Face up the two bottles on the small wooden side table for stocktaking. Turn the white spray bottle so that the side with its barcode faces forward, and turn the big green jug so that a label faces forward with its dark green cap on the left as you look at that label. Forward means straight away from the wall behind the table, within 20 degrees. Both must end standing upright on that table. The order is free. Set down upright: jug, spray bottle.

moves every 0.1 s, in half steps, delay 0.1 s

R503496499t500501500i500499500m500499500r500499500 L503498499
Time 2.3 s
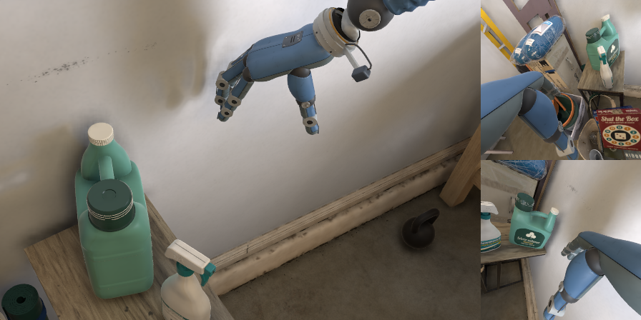C549 R530707456500600500402500519154t526483696i537667699m507668700r478668694e645569438 L529704297500600500598500481154t526517696i537333698m507332700r478331694e631555271

R495492481503494502500t500509502i500491501m500491500r500491500
R483484452510482503500t500511502i500488501m500488500r500488500 L503498499
R470476419515470506500t500516501i500486501m500488500r500488500
R460470395519460506500t500512500i500488500m500488500r500488500
R455468383521456507500t500509500i500489500m500488500r500488500
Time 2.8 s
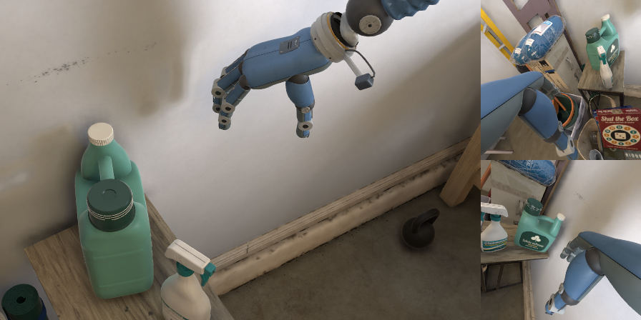C549 R526704446497600506400497505125t527500698i537650700m507653700r478653694e644568434 L529704297500600500598500481154t526517696i537333698m507332700r478331694e631555271

R454466381520454509500t500511500i500489500m500488500r500488500
R455468379520454509500t500511500i500489500m500488500r500488500
R454470381519454511500t500510500i500489500m500488500r500488500
R454474381520454509500t500509500i500489500m500488500r500488500
R454478381517454510500t500509500i500488500m500488500r500488500
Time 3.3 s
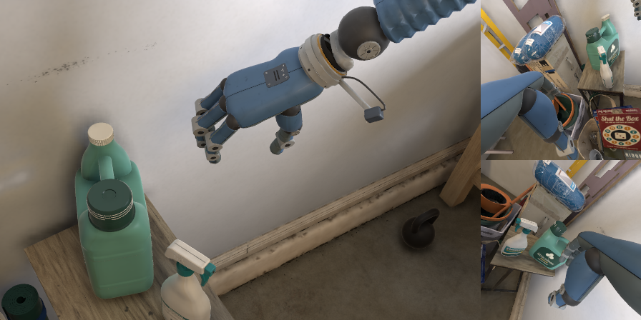C549 R516699423488597520404494472092t527514698i537632700m507633700r478633694e641568425 L529704297500600500598500481154t526517696i537333698m507332700r478331694e631555271

R454482378517454510500t500509500i500488500m500488500r500488500
R454486378517454510500t500509500i500488500m500488500r500488500
R454490378519454511500t500509500i500494500m500489500r500495500
R454494378519454511500t500510500i500494500m500495500r500495500
R454498378517454510500t500499500i500498500m500499500r500496500
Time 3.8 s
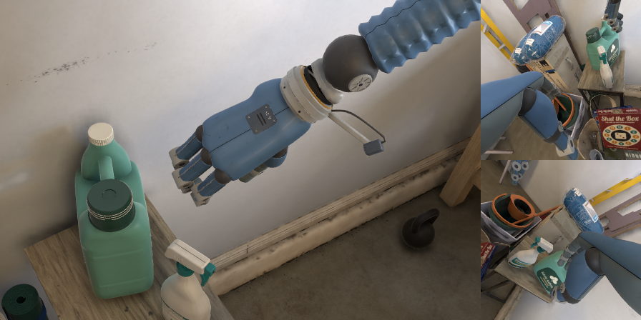C549 R505696398475593528419495442062t526529698i537617700m507616700r478619694e635572419 L529704297500600500598500481154t526517696i537333698m507332700r478331694e632555271

R454504381517454510500t500507499i500492499m500497499
R457506389516456509500t500504500i500499500m500499500 L502496501
R461508398515460511500m500499500
R473506425509472508500t500507499i500498500m500498500
R485502457503484506500t500501500i500501500m500500501
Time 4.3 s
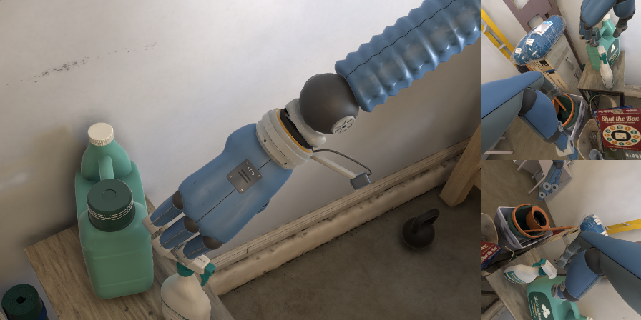C549 R495698376462587531439501421053t527535698i537614700m507615699r478616694e626580416 L529704297500600500598500481154t526517696i537333698m507332700r478331694e632555271

Rm500501500
Rm500501500
hold
hold
hold
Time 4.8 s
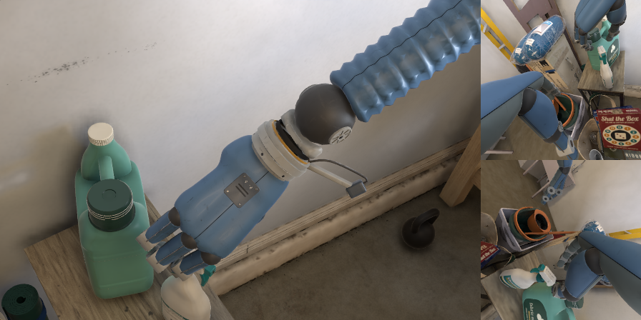C549 R495698374460587530441500419054t527535698i537614700m507615700r478616694e625581416 L529704297500600500598500481154t526517696i537333698m507332700r478331694e632555271

hold
R503494502
R505492503
hold
hold
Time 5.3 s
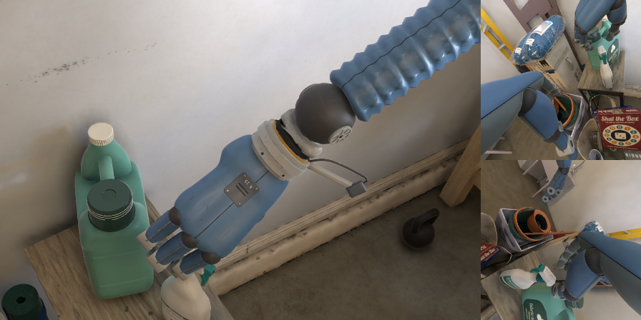C549 R495697374460587529441500419054t527535698i537614700m507615700r478616694e626581417 L529704297500600500598500481154t526517696i537333698m507332700r478331694e632555271

hold
R503502502t500502500i500499500m500499500r500499500
R503528502500498500500t500506500i500495500m500495500r500495500
R503556502r500495500
R503574502t500505500i500495500m500495500r500495500
R503570502t500504500i500495500m500495500r500495500
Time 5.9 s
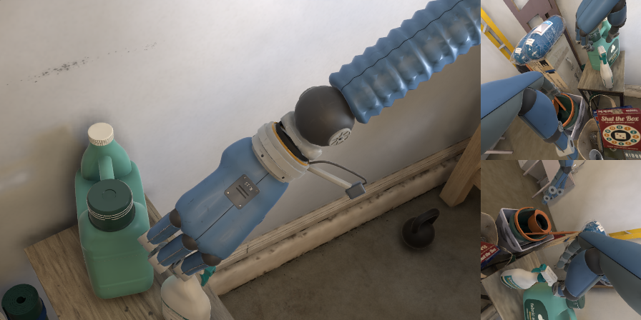C549 R495702374460587529442500419044t527540698i537610700m507611700r478611694e623584416 L529704297500600500598500481154t526517696i537333698m507332700r478331694e632555271

R504544500t500504500i500495500m500495500r500495500
R504520500t500504500i500495500m500495500r500495500
Rt500505500i500495500m500495500r500495500
Rt499505500i500495500m500495500r500495500
Rt499505500i500495500m500495500r500495500
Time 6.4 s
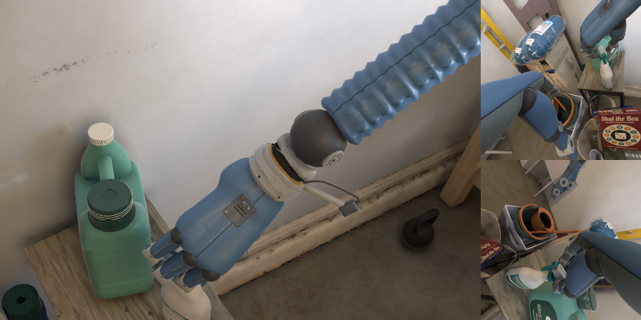C549 R495710374459587529442500419030t527547698i537602700m507603700r478603694e621586414 L529704297500600500598500481154t526517696i537333698m507332700r478331694e632555271

Rt500505500i500494500m500495500r500495500
Rt500505500i500494500m500495500r500495500
Rt500501500i500499500m500499500r500495500
Rt501512496i500493497m500497498r500495500
Rt503525492i500487495m500494497
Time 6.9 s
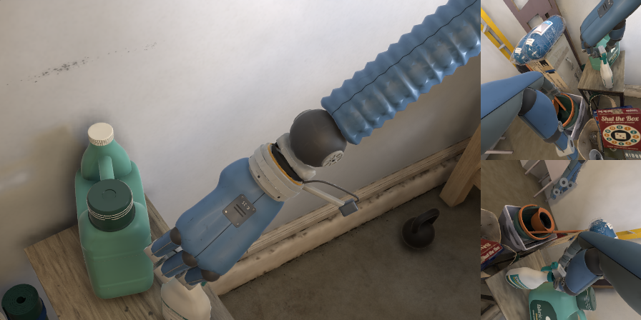C549 R495710374459587529442500419021t526550699i537598700m507598700r478595694e621586415 L529704297500600500598500481154t526517696i537333698m507332700r478331694e632555271

Rt504535487i500480493m500491496
Rt503533488m500491496
Ri499479493m501490496r500499500
hold
R504496500
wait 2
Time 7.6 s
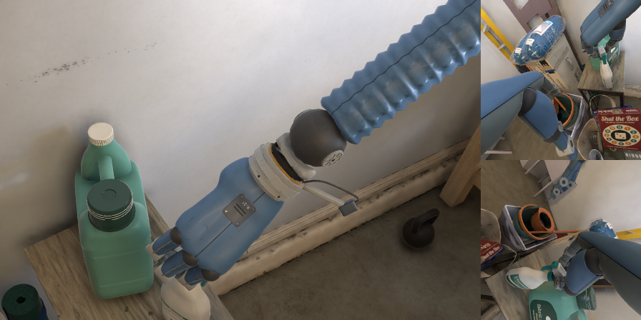C549 R495710374459587529442500419018t527554697i537597700m508598699r478592694e621586415 L529704297500600500598500481154t526517696i537333698m507332700r478331694e632555271

R504486500500496500500
R504478500500492500500
R505476503500482500500
R504476505500472500500
R506482506500462500500
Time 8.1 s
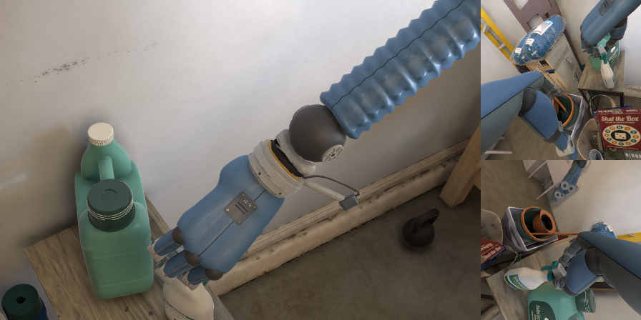C549 R495709374458587526448501414018t527554697i537597700m508598699r478592694e621588424 L529704297500600500598500481154t526517696i537333698m507332700r478331694e632555271

R505482507500456500500
R504484509497454501500
R501482510497454501500
R502486513496452500500
R502488513497452501500
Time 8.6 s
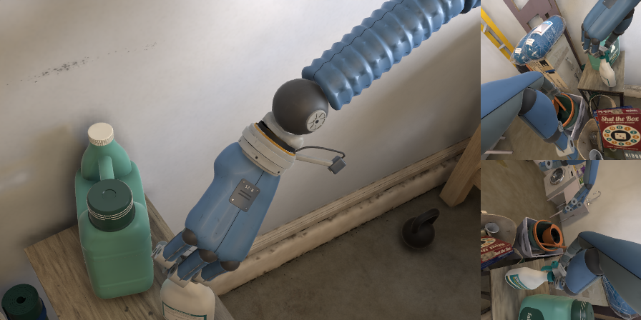C549 R495708374452587513478502402018t527554697i537597700m508598699r478592694e618609451 L529704297500600500598500481154t526517696i537333698m507332700r478331694e632555271

R502490513497452501500
R501490510497454501500
R501490507497454501500
R501490507497454501500
R502490505497454501500
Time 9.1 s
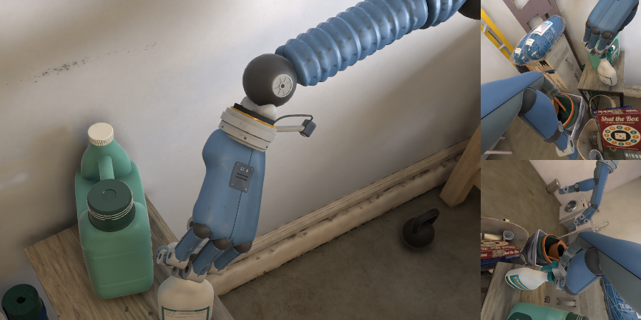C549 R495708376450587495512501401018t527554697i537597700m508598699r478592694e614629459 L529704297500600500598500481154t526517696i537333698m507332700r478331694e632555271

R502490505498454499500
R500490504500454500500
R500492504500454500500
R500494500500458500500
R502498501502466501500
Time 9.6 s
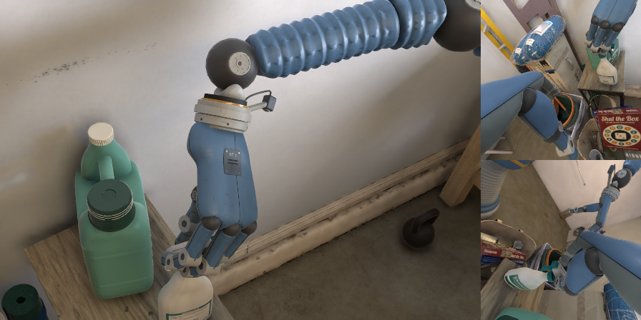C549 R495708376455587478544499410018t527554697i537597700m508598699r478592694e607639449 L529704297500600500598500481154t526517696i537333698m507332700r478331694e632555271

R504506497502476501500
R505512498502486501500
R505510498
hold
R504494500502500501500
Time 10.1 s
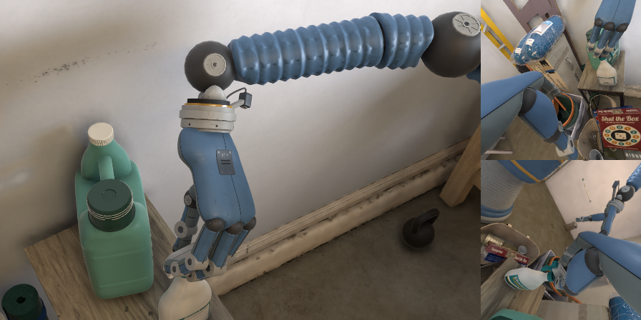C549 R495710376458587472554499416018t527554697i537597700m508598699r478592694e604643442 L529704297500600500598500481154t526517696i537333698m507332700r478331694e632555271

hold
hold
hold
R504498500t501516495i499489497m500494498
R504496500t501500500i500499500m500499500
R504494500t500499500i500501500m500502500r500502500
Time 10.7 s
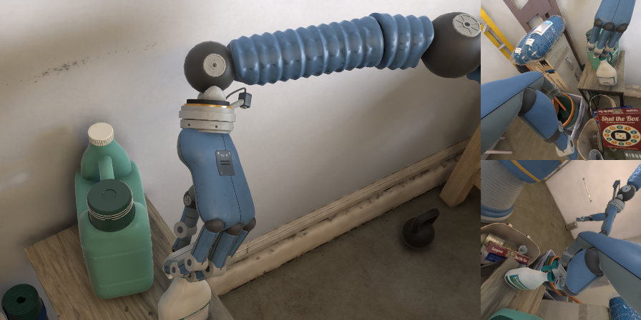C549 R495710376458587473554500416018t527554697i537598700m508598700r478592694e604643441 L529704297500600500598500481154t526517696i537333698m507332700r478331694e632555271

R506490501t500498500i500503500m500503500r500503500
R506472501500502500500t500498500i500504500m500504500r500505500
R506452501498504499500t500492500i500508500m500508500r500512500
R500434504496514495500t499482500i500515500m500515500r500518500
R494430510491524492500t499475499i500517499m500517499r500522500
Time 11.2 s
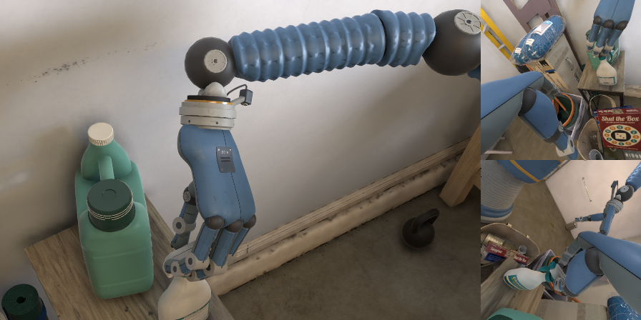C549 R494706376458587473553500415033t527546698i537605700m508605700r478601694e604640442 L529704297500600500598500481154t526517696i537333698m507332700r478331694e632555271

R485440519488534489500t500484500m500512500r500515500
R480456528486540488500t500495500r500508500e503508515
R475470532484542487500e505512516
R473476535484544488500t500503500r500501500e505514524
R472480537484544488500e505512524
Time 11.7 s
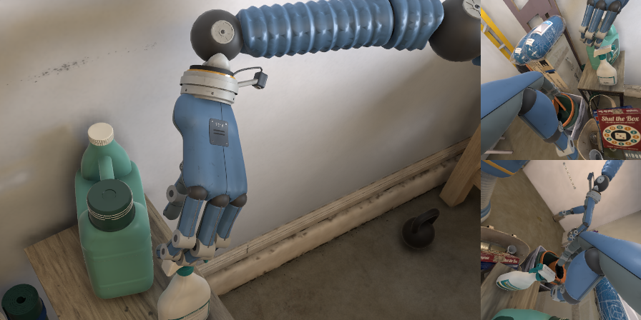C549 R490696380459588477530489405065t526529698i537620699m507620700r478620694e607637447 L529704297500600500598500481154t526517696i537333698m507332700r478331694e632555271

R473480535484544488500
R472478535484544488500
R473480533484544488500
R472480535484544488500
R472480535484544487500
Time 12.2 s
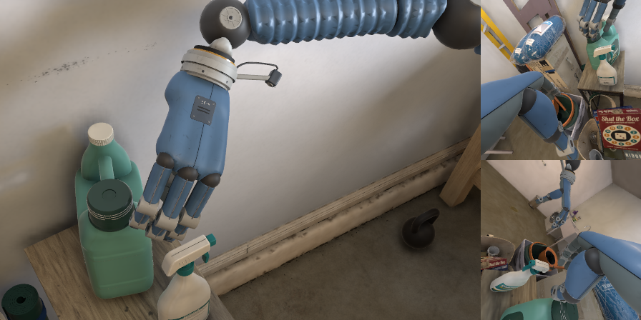C549 R484693387461590479497477403064t526530698i537620699m507620700r478620694e610636455 L529704297500600500598500481154t526517696i537333698m507332700r478331694e632555271

R472480535484544487500
R473480533484544488500
R473482533485544489500
R472482535485544489500
R471484536486542488500
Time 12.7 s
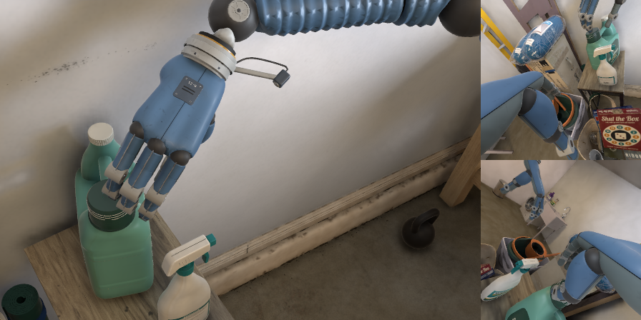C549 R477690395464591481465468412064t526530698i537620699m507620700r478620694e614633460 L529704297500600500598500481154t526517696i537333698m507332700r478331694e632555271

R469486535486544488500
R469486535485544489500
R470488534485544489500
R471492536486544488500
R470494538486544488500
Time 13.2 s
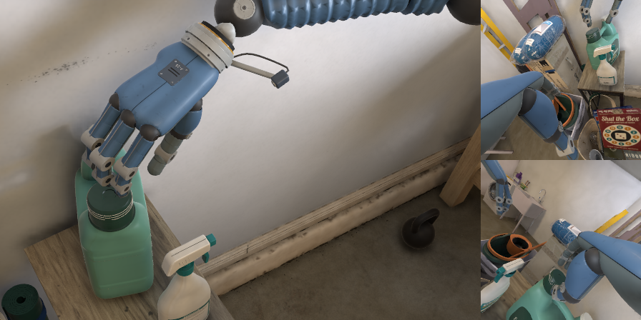C549 R470688402468593482437464431064t526530698i537620699m507620700r478621694e615627460 L529704297500600500598500481154t526517696i537333698m507332700r478331694e632555271

R468498537486544488500
R469498535486544488500
R469500535486544488500
R469502535488544489500
R472502535490540490500
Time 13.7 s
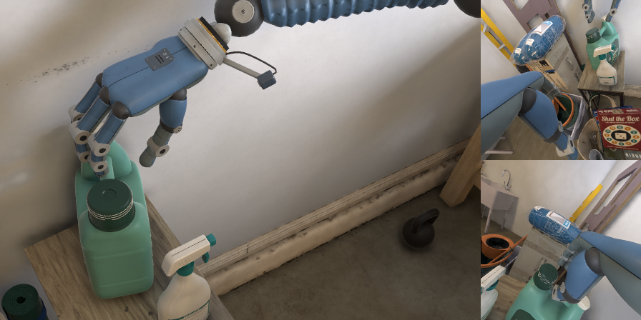C549 R464688409472594480416466458064t526530698i537620699m507620700r478621694e615622456 L529704297500600500598500481154t526517696i537333698m507332700r478331694e632555271

R475504528491534491500
R485500519496522495500
hold
R502498501502504501500
hold
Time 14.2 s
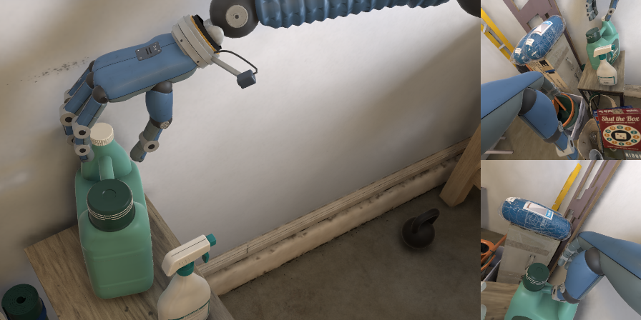C549 R459689414473594480408469477064t526530698i537620699m507620700r478621694e613619451 L529704297500600500598500481154t526517696i537333698m507332700r478331694e632555271

hold
hold
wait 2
R505498498
R506498497
hold
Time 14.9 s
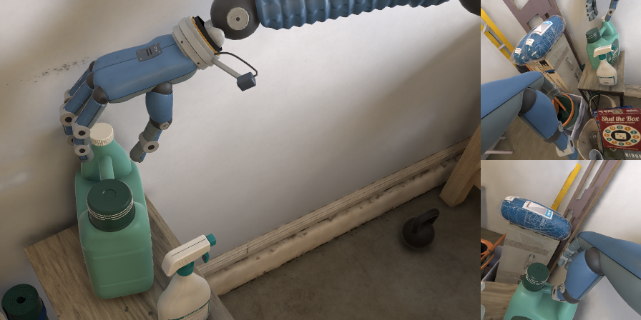C549 R459689414473594480408469477064t526530698i537620699m507620700r478621694e613618451 L529704297500600500598500481154t526517696i537333698m507332700r478331694e632555271

hold
hold
R501522498t500504500i500497500m500496500r500496500
R497550498i500496500m500495500r500495500e474562493
R492582498t500504500m500495500r500495500
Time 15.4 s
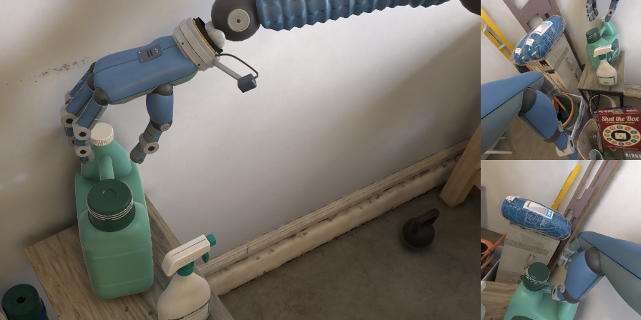C549 R459692414473594481408469477058t527533698i537617699m508617700r478617694e613620451 L529704297500600500598500481154t526517696i537333698m507332700r478331694e632555271

R488598498t500503500i500496500m500495500r500495500
R486596497t500503500i500496500m500495500r500495500
R487586495t500503500m500495500r500495500
R488568493t500503500i500497500m499495500r500495500
R491552495t500504500i500497500m499495500r500495500
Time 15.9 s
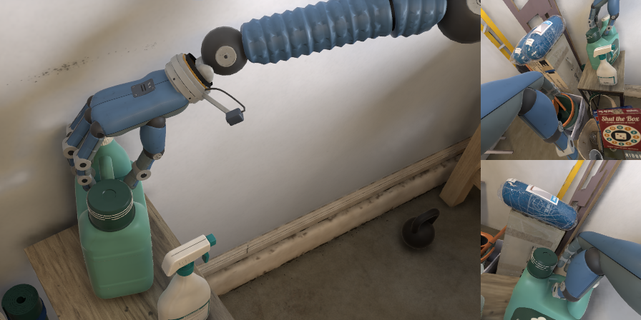C549 R456711413474594480408469477048t527537698i537612699m507609700r478610694e608634450 L529704297500600500598500481154t526517696i537333698m507332700r478331694e632555271

R496532495i500497500m500495500r500495500
Rt500504500i500497500m500495500r500495500
Rt499504500i500497500m500495500r500495500
Rt499504500i500497500m500495500r500495500
Rt500504500i500497500m500495500r500495500
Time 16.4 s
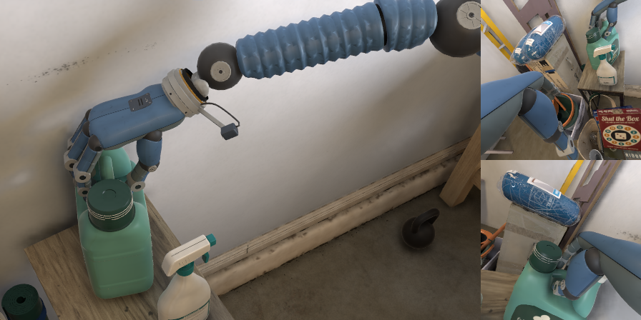C549 R454716413473594480408469477036t526542698i537607699m507601700r478602694e607638449 L529704297500600500598500481154t526517696i537333698m507332700r478331694e632555271

Rt500504500i500497500m500495500r500495500
Rt500504500i500497500m500495500r500495500
Rt500504500i500497500m500495500r500495500
Rt500504500i500497500m500495500r500495500
Rt500504500i500497500m500495500r500495500
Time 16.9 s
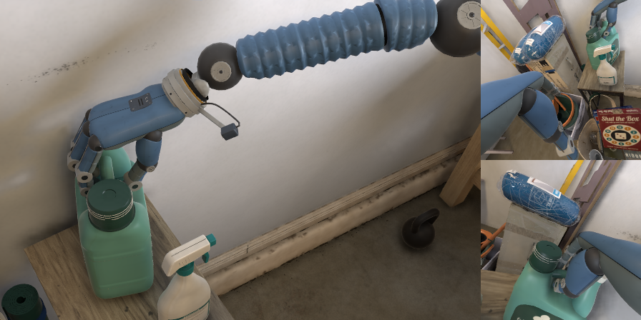C549 R454716413473594480408469477024t527548698i537603699m507593700r478594694e607638449 L529704297500600500598500481154t526517696i537333698m507332700r478331694e632555271

Rt500504500i500497500m500495500r500495500
Rt500504500i500497501m500494500r500495500
Rt500505500i500497501m500494500r500495500
Rt500499500i500495500m500499499r500499500
Rt500499500i500493500
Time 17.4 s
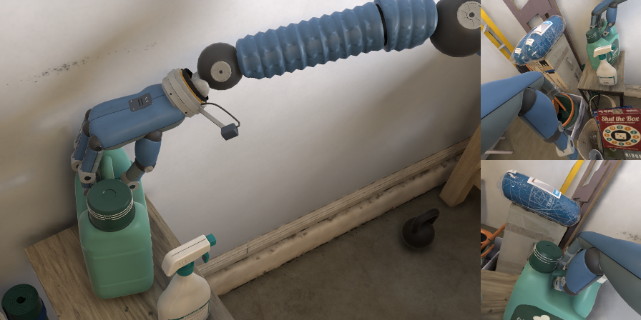C549 R454716413473594480408469477015t527552698i537598700m507587700r478588694e607638449 L529704297500600500598500481154t526517696i537333698m507332700r478331694e632555271

Ri500494499m500501499
Rt500502500i500499500r500499499
Rt501515496i500494497m500496498r500498499
R505486498t502527492i499486495m501492497r500496499
R506470497500504500500t504535487i499480492m501489495r500495498
R509458484502512501500
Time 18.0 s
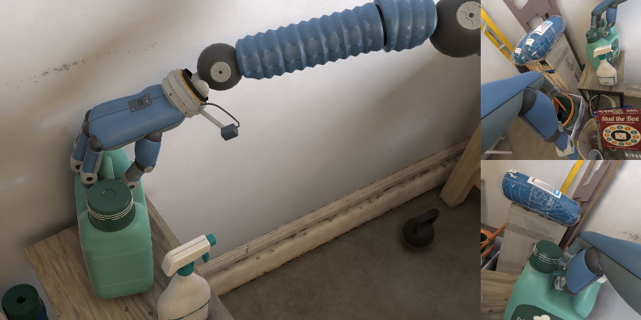C549 R455716413473594480408469477009t526555697i537594699m507586699r478587694e607637449 L529704297500600500598500481154t526517696i537333698m507332700r478331694e632555271

R515458469502524501500t504533488i500480493r501496498
R522464457502534501500e494398421
R525472455503538499500r500498500e492392383
R523478458503540499500r500499500e488402345
R519478462504538500500
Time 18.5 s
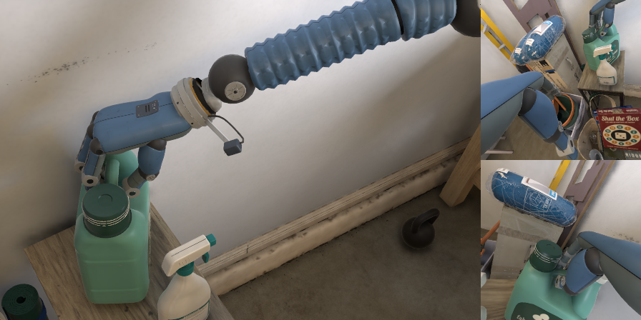C549 R457713406470594484405469495008t527555697i538594700m507585698r478585693e609615434 L529704297500600500598500481154t526517696i537333698m507332700r478331694e632555271

R517480466505538498500i499479492r500497499
R515478469505540498500 L503496499
R514478471505540498500
R514478471507542499500
R512480475507536499500e503532348 L504496500
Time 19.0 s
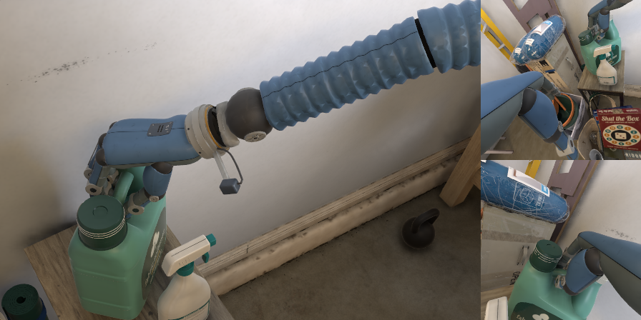C549 R461713400468594492407470521008t527555697i538594700m507584698r478584693e610605395 L529704297500600500598500481154t526517696i537333698m507332700r478331694e632555271

R508480482507528499500e501532404
R502476492506520501500e494526458 L503496504
R502480497503516502500e492520489
R503482499503514502500e488518500
R505486496504512500500e490516510
